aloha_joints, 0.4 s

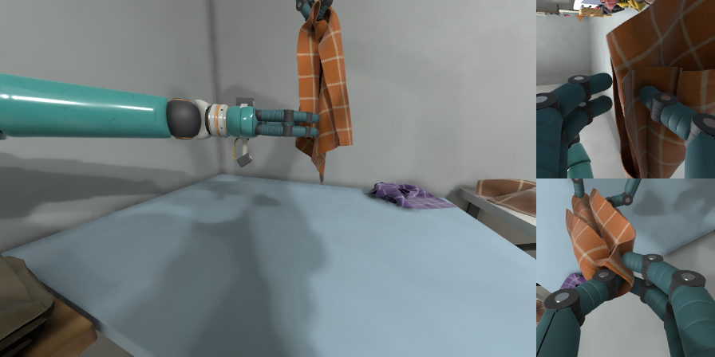R joints 142 56 -84 78 107 -97 13, 560 -123 388, 31 -1 -95, 73 65 23, 0, tips 0 -5 146, 12 5 147, -12 3 147. L joints 87 42 -64 79 -15 43 -1, 532 -111 196, -13 -99 -5, 99 -13 0, 24, tips 0 21 146, 12 -20 147, -12 -20 146. Torso joints 426. Base. Head -5 15. Camera 195 -8 188, 96 -8 -26, -9 -100 0
[1.519, 0.734, -1.119, 1.384, -0.270, 0.752, -0.009, 0.19, 0.000, 0.021, 0.146, 0.012, -0.020, 0.147, -0.012, -0.020, 0.146, 2.480, 0.978, -1.459, 1.353, 1.859, -1.697, 0.221, 0.00, 0.000, -0.005, 0.146, 0.012, 0.005, 0.147, -0.012, 0.003, 0.147, 0.426, 0.000, 0.000, 0.000, -0.088, 0.263]

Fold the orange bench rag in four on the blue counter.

[1.519, 0.735, -1.119, 1.385, -0.270, 0.752, -0.009, 0.09, 0.000, 0.013, 0.146, 0.012, -0.014, 0.147, -0.012, -0.013, 0.147, 2.480, 0.977, -1.459, 1.353, 1.859, -1.697, 0.221, 0.00, 0.000, 0.024, 0.126, 0.012, -0.019, 0.134, -0.012, -0.021, 0.133, 0.426, 0.000, 0.000, 0.000, -0.088, 0.263]
